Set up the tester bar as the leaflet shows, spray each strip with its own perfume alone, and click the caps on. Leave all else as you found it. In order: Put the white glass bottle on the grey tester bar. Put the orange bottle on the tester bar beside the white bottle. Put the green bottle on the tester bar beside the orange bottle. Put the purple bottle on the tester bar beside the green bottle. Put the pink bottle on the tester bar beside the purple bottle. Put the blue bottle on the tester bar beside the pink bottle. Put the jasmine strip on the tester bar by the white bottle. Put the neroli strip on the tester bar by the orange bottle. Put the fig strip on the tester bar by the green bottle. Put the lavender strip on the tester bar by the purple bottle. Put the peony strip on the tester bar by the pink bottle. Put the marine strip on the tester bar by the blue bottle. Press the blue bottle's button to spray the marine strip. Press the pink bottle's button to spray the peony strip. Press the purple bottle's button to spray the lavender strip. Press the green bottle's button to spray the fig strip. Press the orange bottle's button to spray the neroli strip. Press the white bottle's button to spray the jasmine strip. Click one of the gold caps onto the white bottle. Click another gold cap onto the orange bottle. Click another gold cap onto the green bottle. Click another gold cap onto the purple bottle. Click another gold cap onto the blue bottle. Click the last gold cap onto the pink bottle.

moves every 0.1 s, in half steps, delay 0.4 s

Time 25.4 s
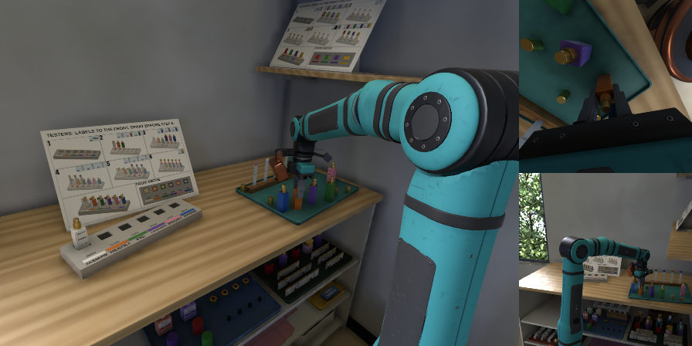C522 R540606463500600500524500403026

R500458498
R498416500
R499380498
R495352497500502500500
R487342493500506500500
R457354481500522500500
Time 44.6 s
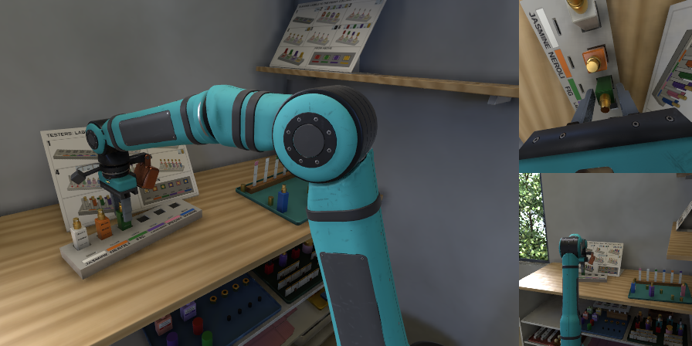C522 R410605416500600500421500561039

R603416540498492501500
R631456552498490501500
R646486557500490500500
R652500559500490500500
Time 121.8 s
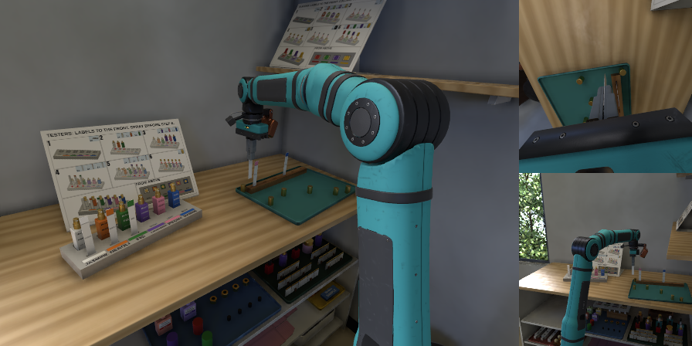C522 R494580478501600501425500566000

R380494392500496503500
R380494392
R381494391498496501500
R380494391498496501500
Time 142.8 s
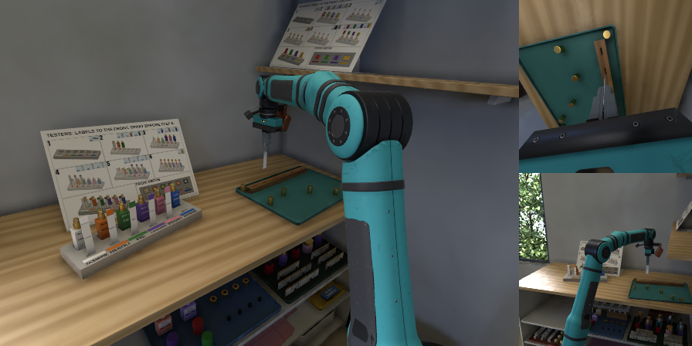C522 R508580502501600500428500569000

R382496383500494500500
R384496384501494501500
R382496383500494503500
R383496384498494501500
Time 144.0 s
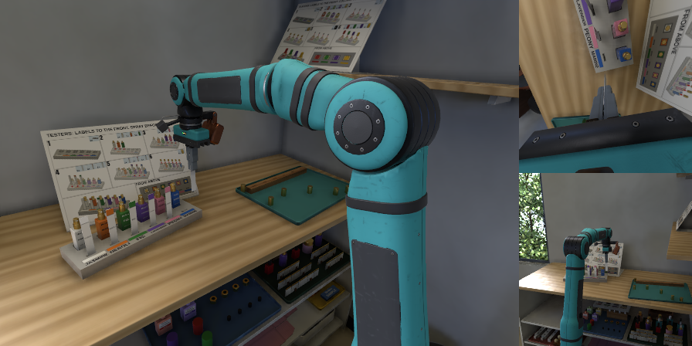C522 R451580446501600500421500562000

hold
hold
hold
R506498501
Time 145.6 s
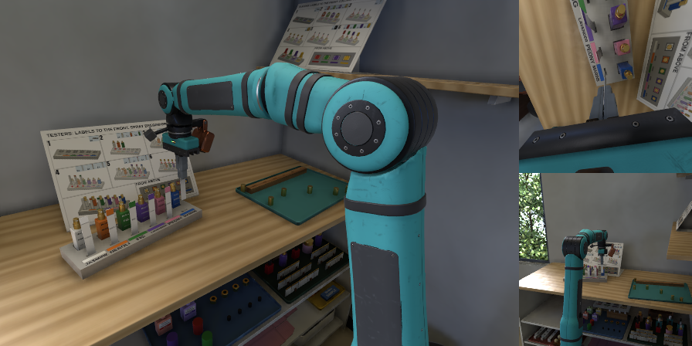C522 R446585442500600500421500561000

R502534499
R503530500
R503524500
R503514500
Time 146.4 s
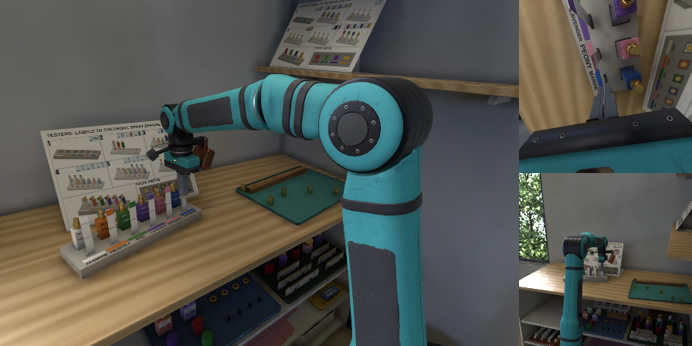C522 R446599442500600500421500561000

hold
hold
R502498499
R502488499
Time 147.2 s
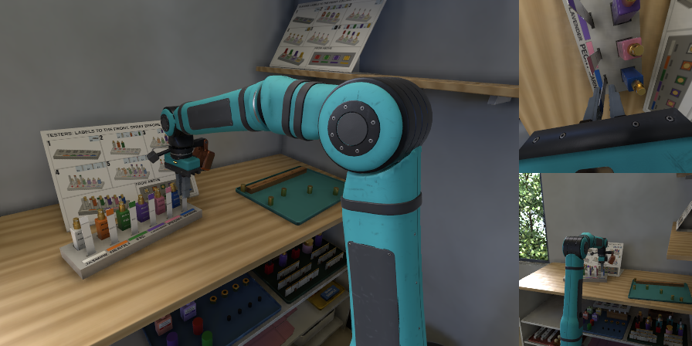C522 R446600441500600500420500560013

R471382522
R455434537
R444512545
R453566538500500500487
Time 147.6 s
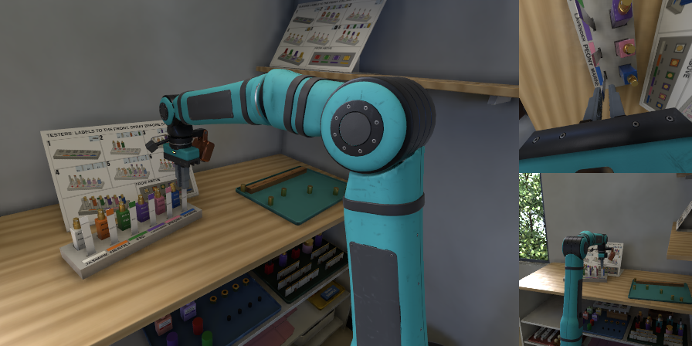C522 R446589441500600500420500560013

R470580523
R487556510
R498528501
hold
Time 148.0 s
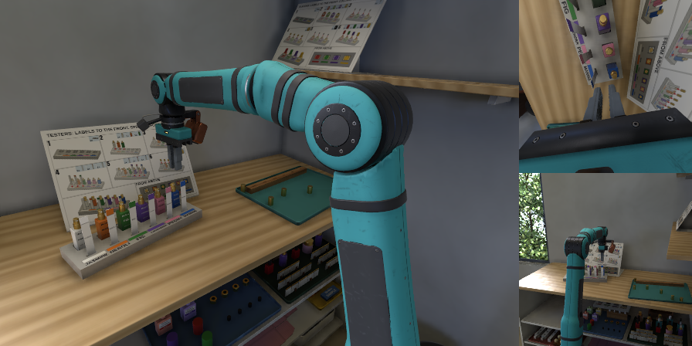C522 R439581447500600500420500560012

hold
hold
hold
hold
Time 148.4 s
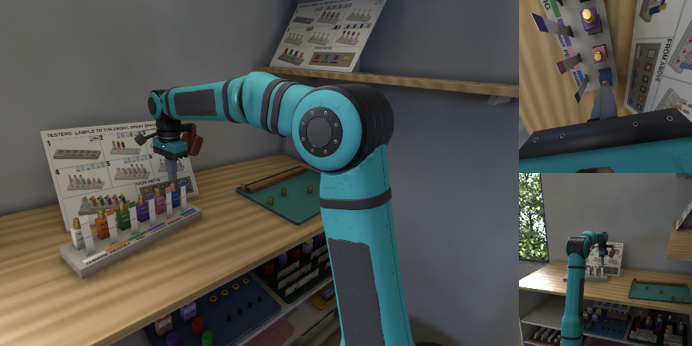C522 R436591449500600500420500560000

hold
R502502499500502500500
R502510499
R502522499
R502530499
R502526499
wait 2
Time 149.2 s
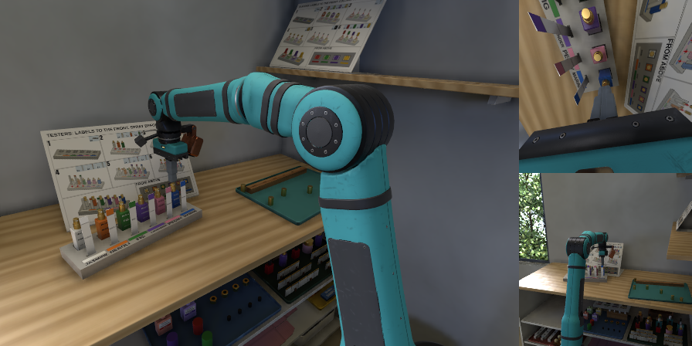C522 R436592449500600500421500561000

hold
R502490499
R499472496
R487468480
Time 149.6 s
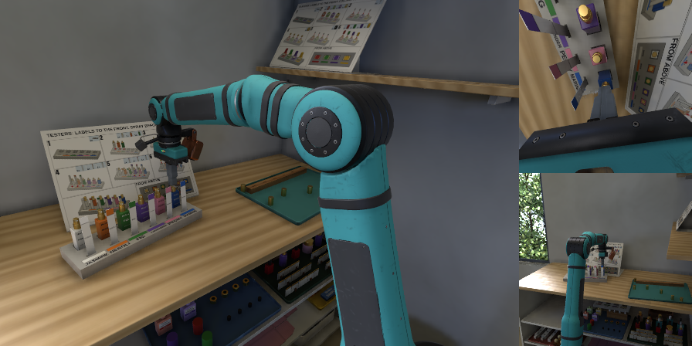C522 R436594449500600500421499561000

R473474458
R460484442
R458492439
R467504454
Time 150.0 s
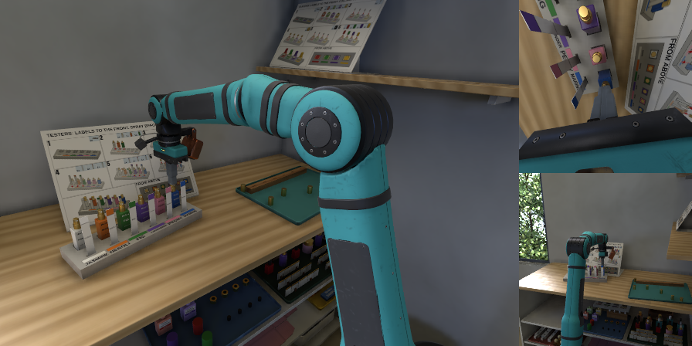C522 R436593449500600500421500561000

R480514470
R493528488
R498534494
R502528496
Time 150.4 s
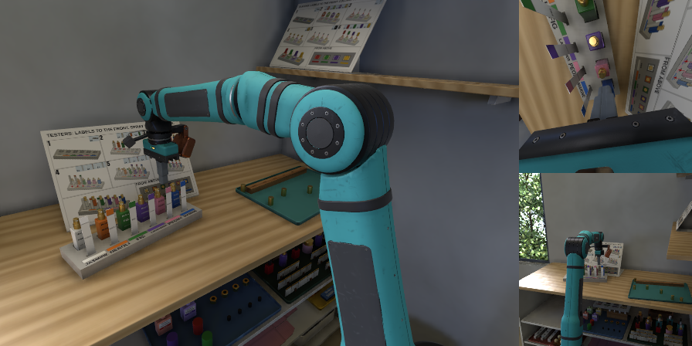C522 R430590442500600500421500561000

R503516498
hold
hold
R502490499
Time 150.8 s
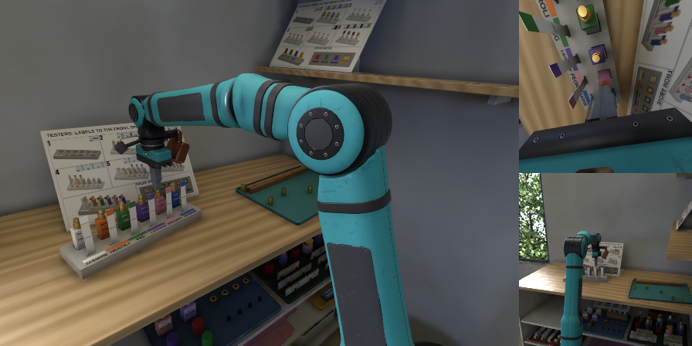C522 R427594438500600500421500561000

R501472494
R487468477
R473476458
R462484444
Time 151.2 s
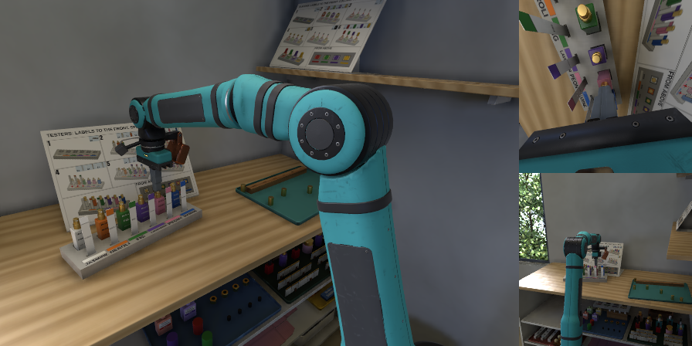C522 R427594438500600501421499561000

R458492442
R467504454
R480514470
R492528486
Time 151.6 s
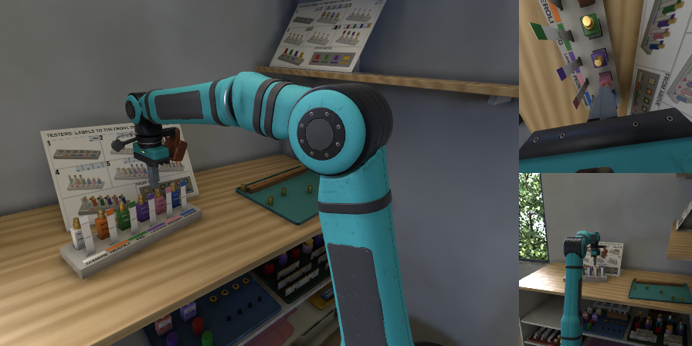C522 R425591435500600500421500561000

R501534494
R503526498
hold
hold
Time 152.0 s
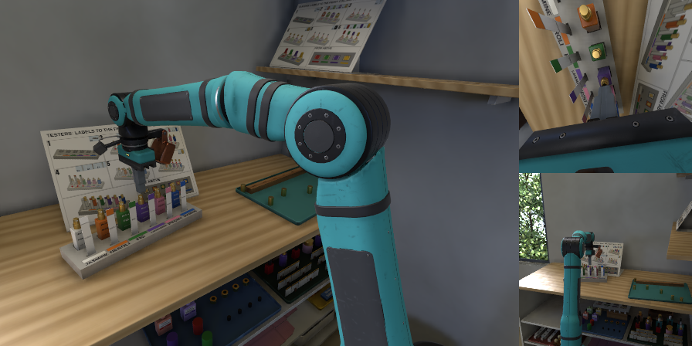C522 R419592427500600500421500561000

hold
R502490499
R499472496
R489468479
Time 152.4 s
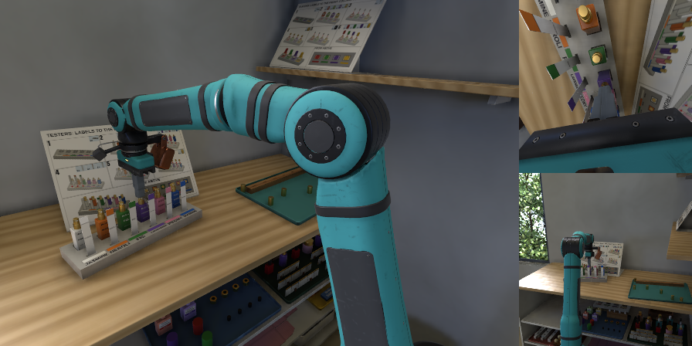C522 R419594427500600500421499561000

R474476460
R462484444
R458492442
R467504454
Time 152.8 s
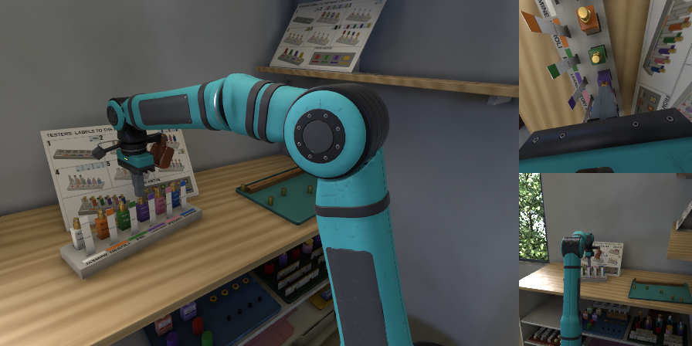C522 R418593427500600500421500561000

R481514469
R493526485
R500532493
R500526497
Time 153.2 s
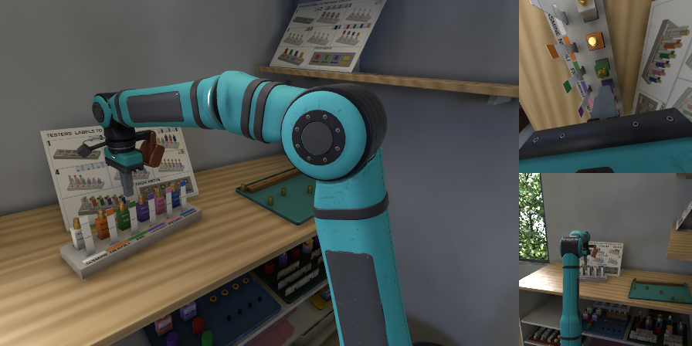C522 R413590420500600500421500561000

hold
R502514499
hold
hold
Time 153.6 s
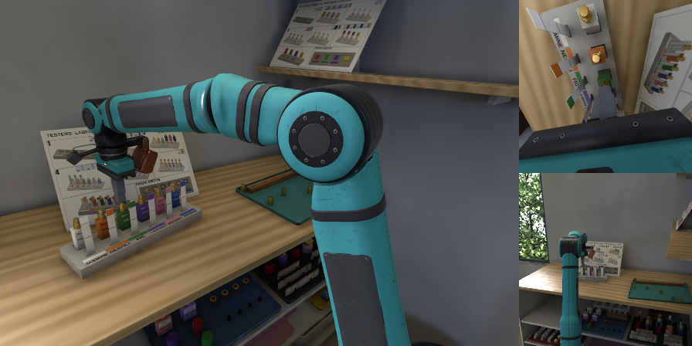C522 R410594416500600500421500561000

R502490499
R499472496
R487468480
R474476460
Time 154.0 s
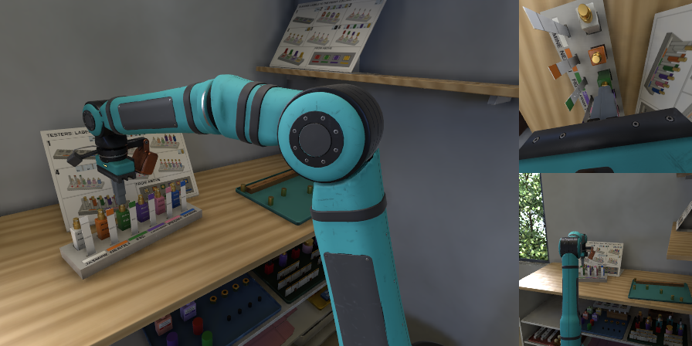C522 R410594416500600500421499561000

R462484444
R459492441
R468504452
R481514469
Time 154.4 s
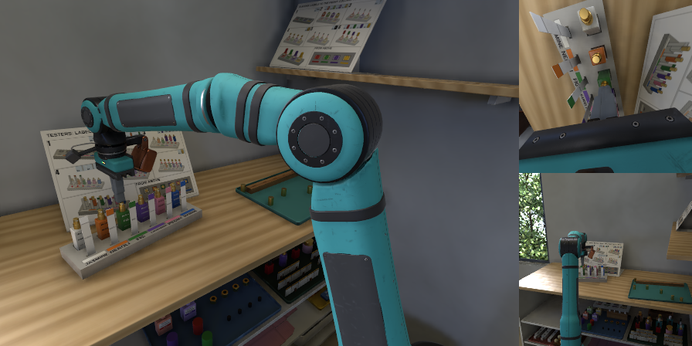C522 R409591415500600500421500561000

R493526485
R498532494
R502526499
hold
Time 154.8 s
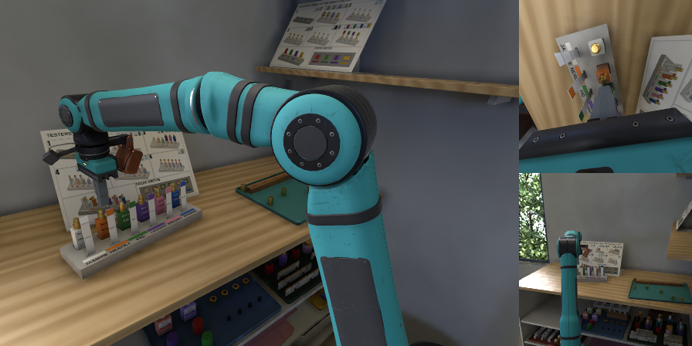C522 R403590406500600500421500561000

hold
hold
R502490499
R499472496
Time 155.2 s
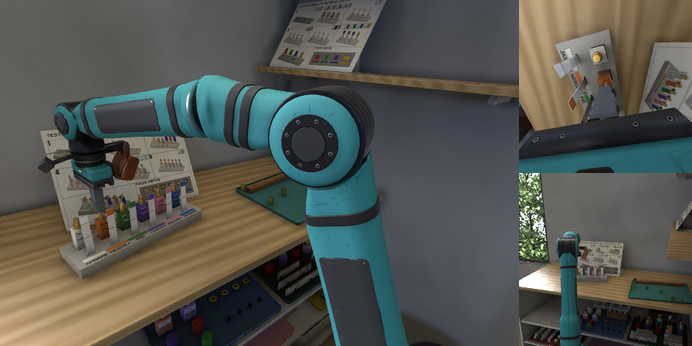C522 R402594405500600500421500561000

R487468480
R474476460
R462484444
R458494439
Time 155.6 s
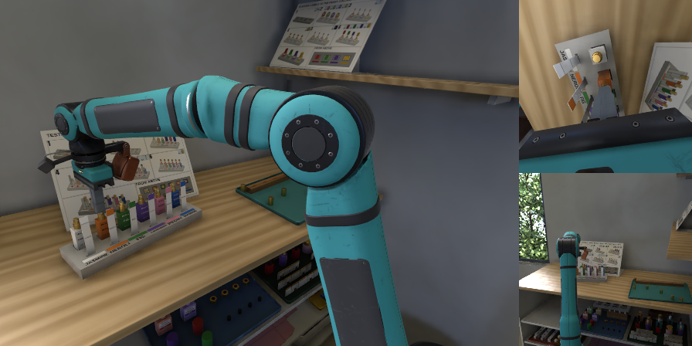C522 R402594405500600500421500561000

R466504453
R480514470
R493526488
R499532496
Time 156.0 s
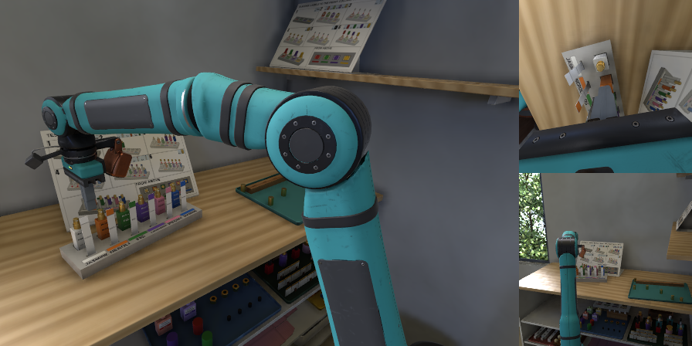C522 R398590400500600500421500561000

R502526499
hold
hold
hold
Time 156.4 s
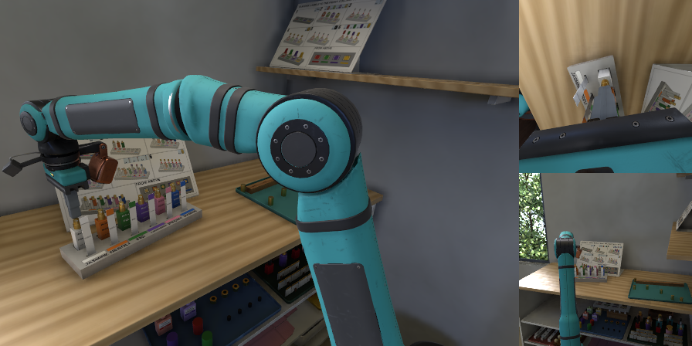C522 R393593394500600500421500561000

R503492498
R503474498
R504458499
R510448503500500500536
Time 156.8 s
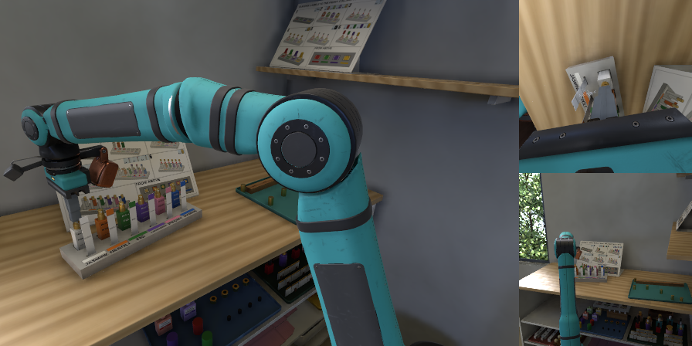C522 R393594394500600500421499561000

R535432519
R564428534
R597442557
R618466568
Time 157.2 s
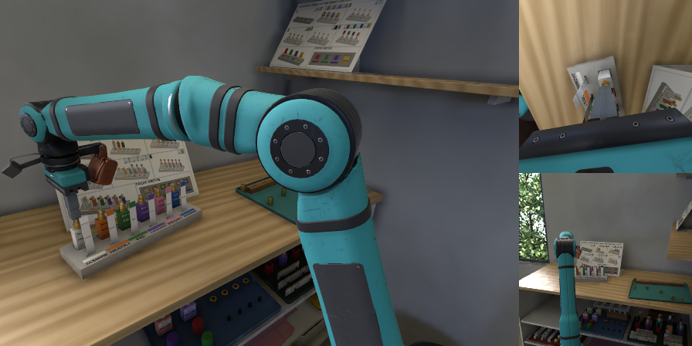C522 R393592394500600500421500561000

R633492577
R637504579
R637510579
R637510579
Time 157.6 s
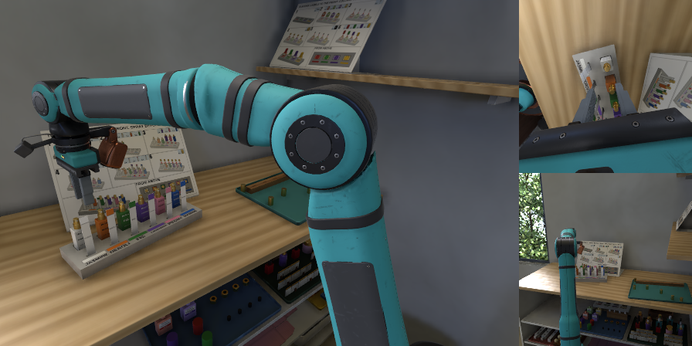C522 R401581398500600500421500561036

R637512579
R638512581
R638512581
R638512581
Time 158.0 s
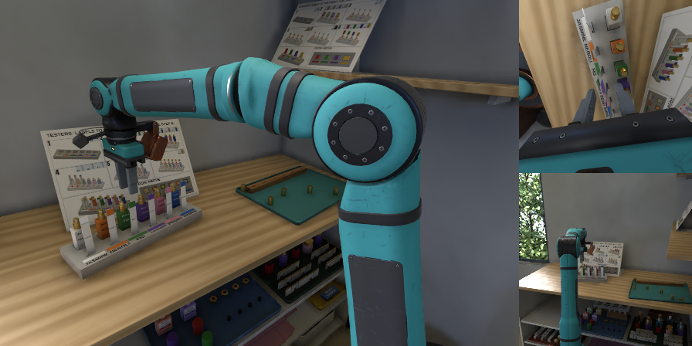C522 R422581411500600500421500561036

R638512581
R638512581
R638512581
R638510581
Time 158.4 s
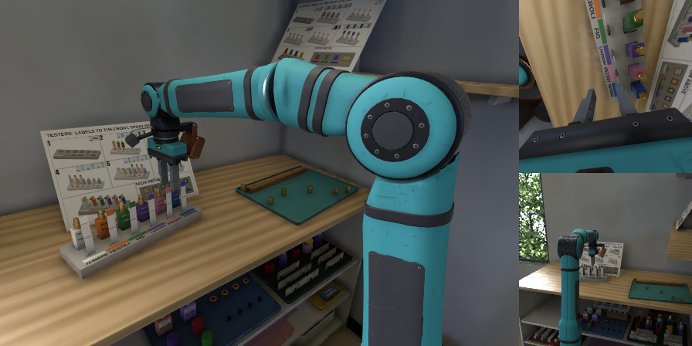C522 R445584425499600500421500561036

R638512581
R638512581
R638514581
R638516581
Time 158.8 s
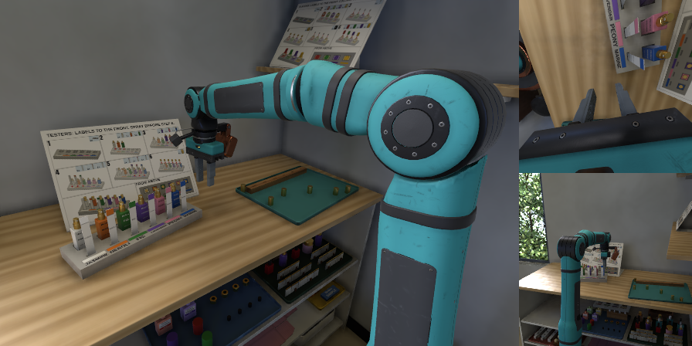C522 R467586438499600499421500561036

R635530580
R627546576
R607572564
R582590548
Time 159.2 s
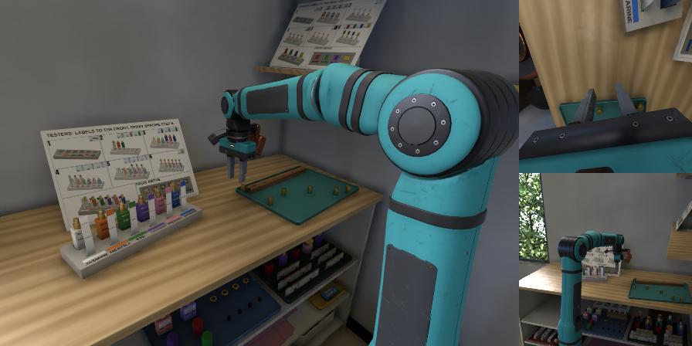C522 R489588451499600500421500561036

R550586529
R525570513
R509540505
hold
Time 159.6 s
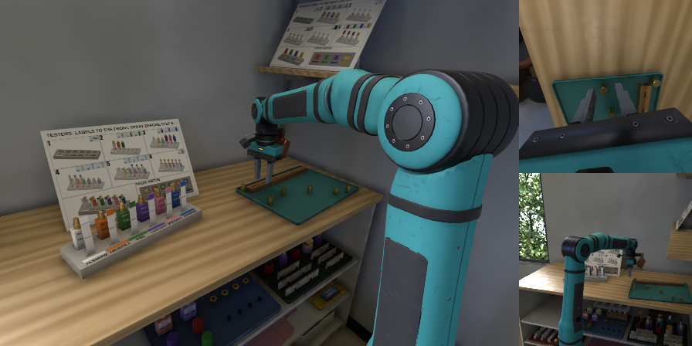C522 R510595464499600499421500561036

hold
hold
hold
R500498497
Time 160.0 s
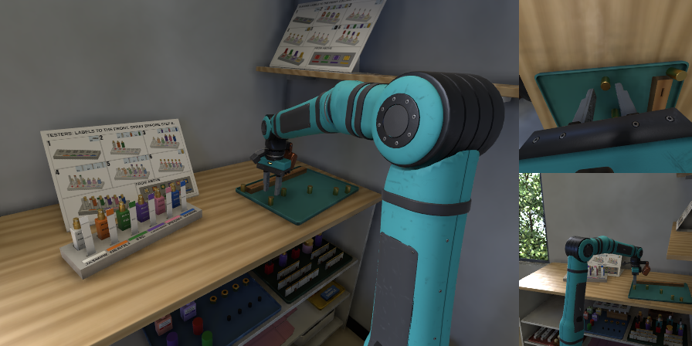C522 R517608468500600500421500561036

R499498496
hold
R498498497
hold
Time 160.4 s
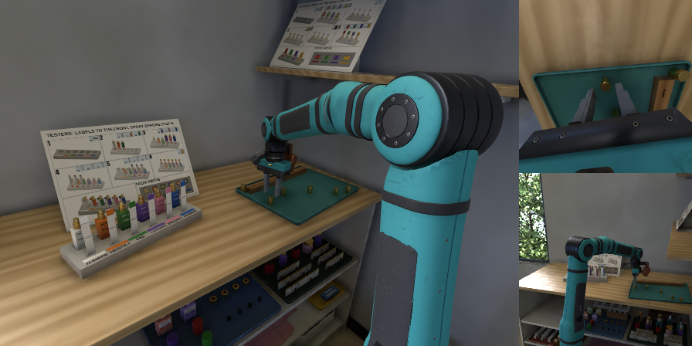C522 R517608468500600500421500561036

hold
hold
R500512497
R502528499
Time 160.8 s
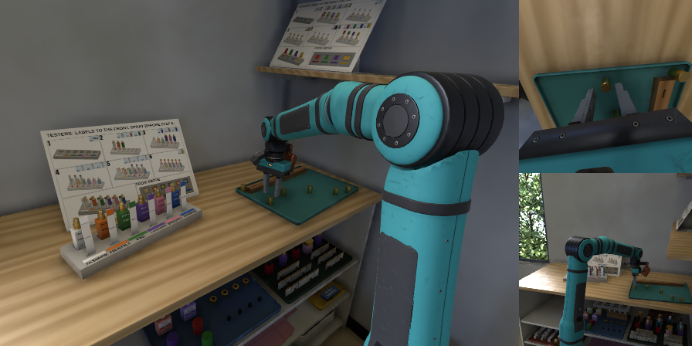C522 R517608468500600500421500561036

R502540499
R502542499500500500491
R502528499
R500514497
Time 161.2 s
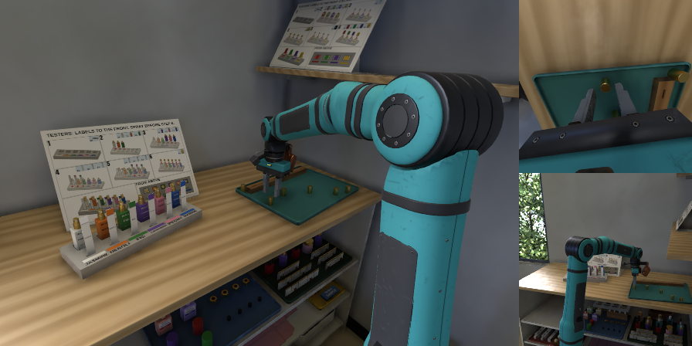C522 R517609468500600500421500561036

hold
R500498497500500500473
hold
hold
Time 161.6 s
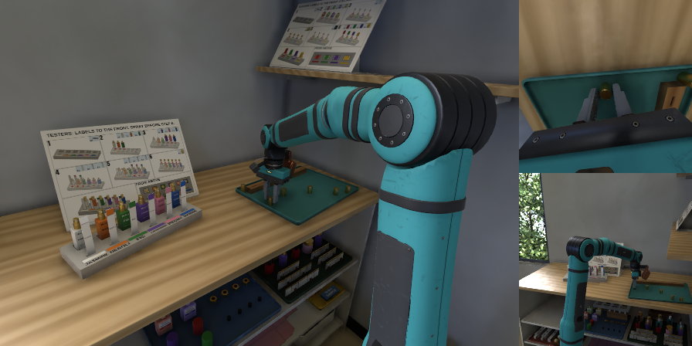C522 R517615468500600500421500561027

R500498500
R500496500
R500482500
R500458497
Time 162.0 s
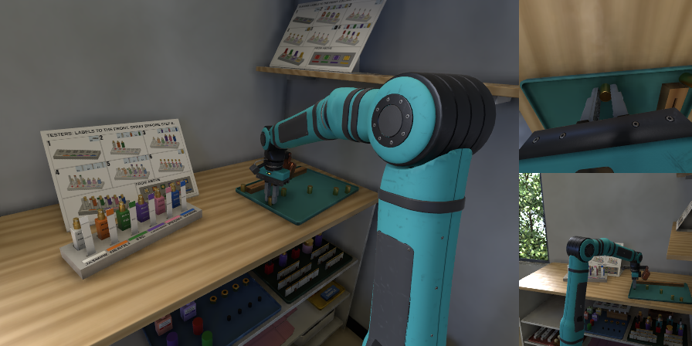C522 R517616468500600500421500561019

R496418495
R487386490
R459372473
R427378455
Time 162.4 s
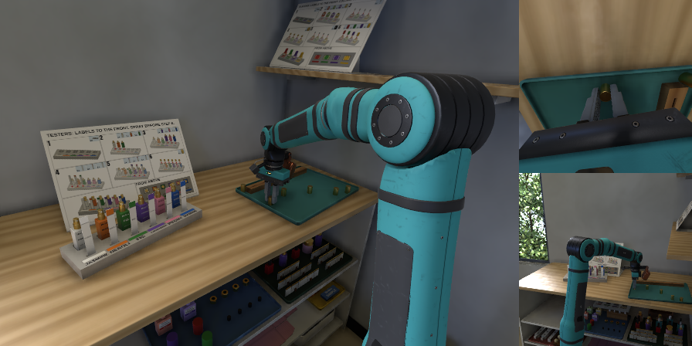C522 R517616468500600500421500561019

R397406435
R376432424
R365456417
R360470413
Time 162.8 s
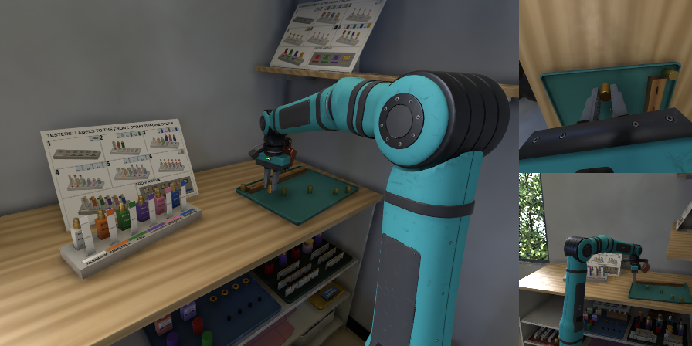C522 R513598466500600500421500561019

R360476413
R359478412
R359480412
R357480413
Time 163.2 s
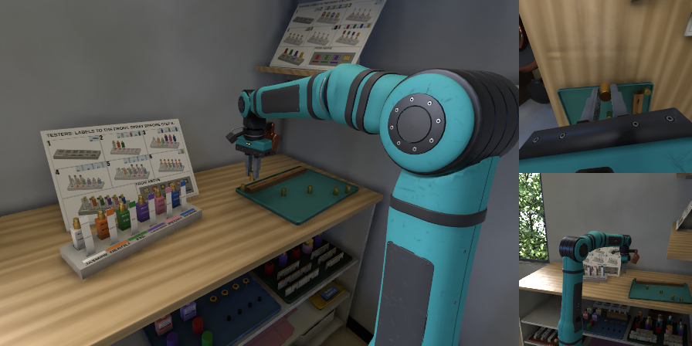C522 R496587456501600500421500561019

R357480413
R359480415
R360480413
R360478413
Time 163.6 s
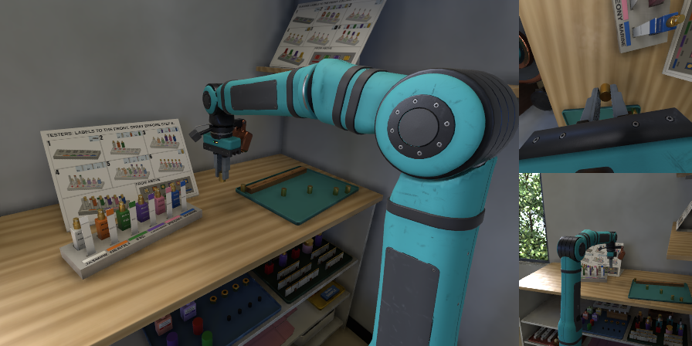C522 R473583442501600500421500561019

R359480412
R359480412
R359480412
R360480413
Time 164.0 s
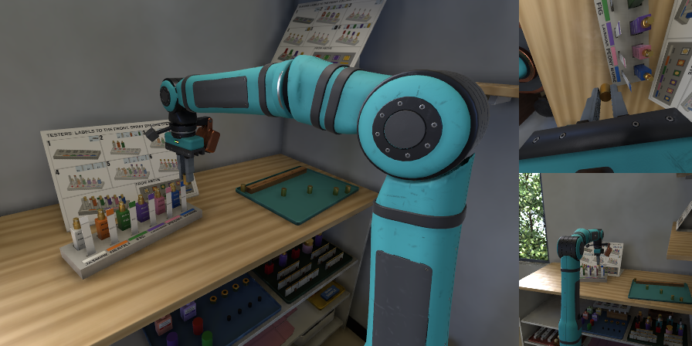C522 R449580428501600500421500561019

R360482413
R361490415
R372516422
R389544431
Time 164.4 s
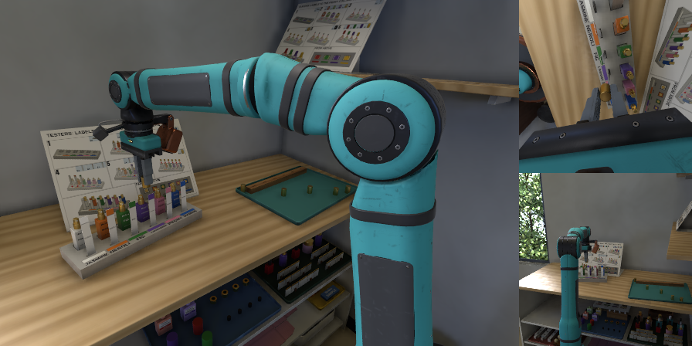C522 R426577413501600500421500561019

R423560453
R459558473
R487538490
hold
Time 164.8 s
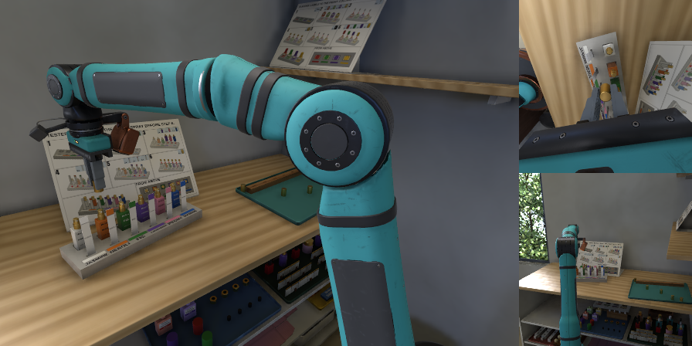C522 R403575399501600500421500561019

hold
hold
hold
hold
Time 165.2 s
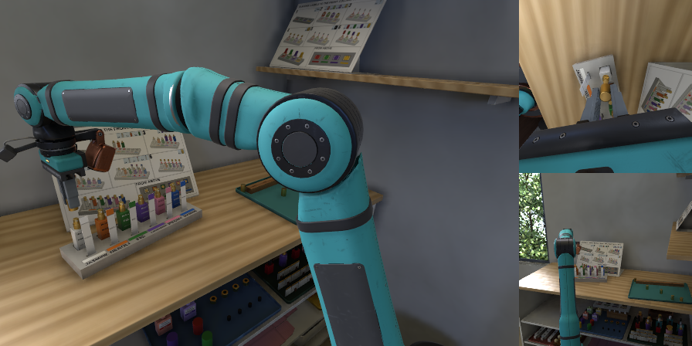C522 R393585393500600500421500561019

hold
R504496502
hold
hold
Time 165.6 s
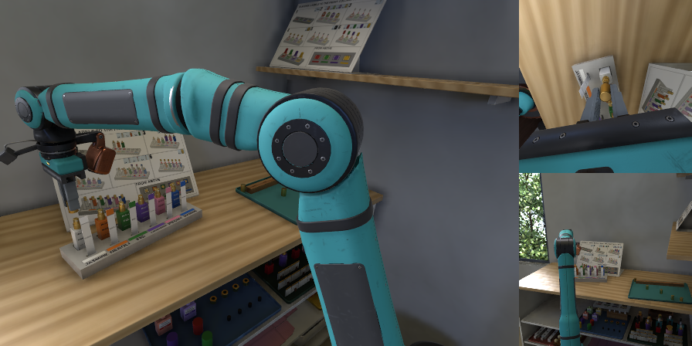C522 R393585393500600500421500561019

hold
hold
R500508497
R502518496
R502530496
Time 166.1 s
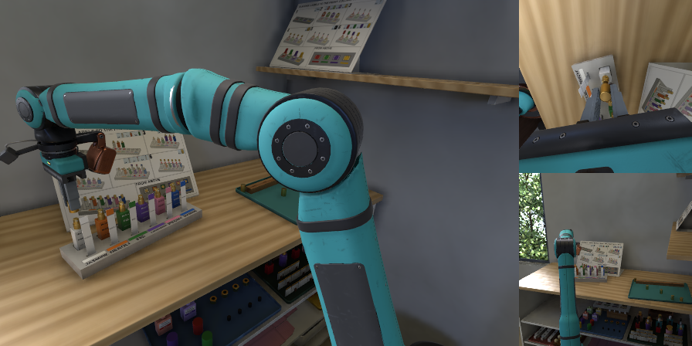C522 R393585394500600500421500561019

R503534498
R502534499500500503500
R502532499
R502528499
R502528499
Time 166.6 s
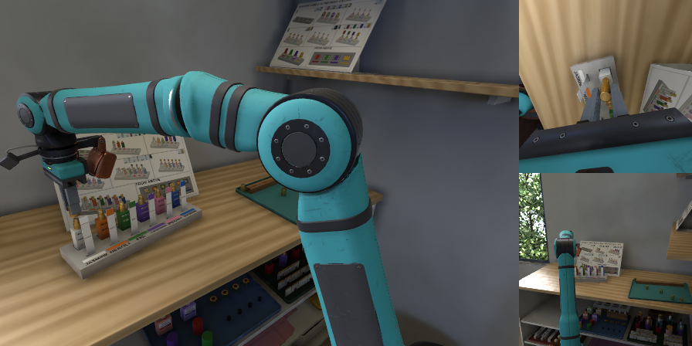C522 R393589393500600500421500561019

R502532499
R503534500
R503522500
R502520499
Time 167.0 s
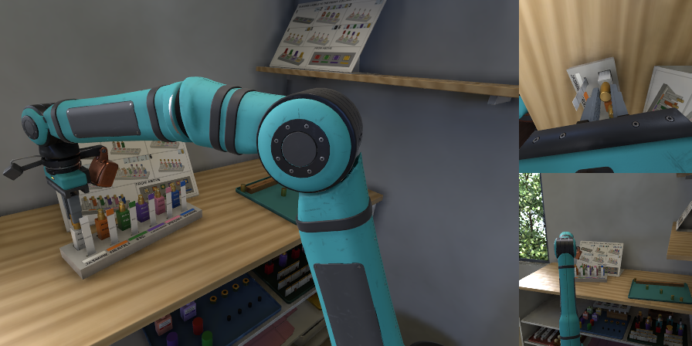C522 R393595393499600500421500561019

hold
hold
hold
hold
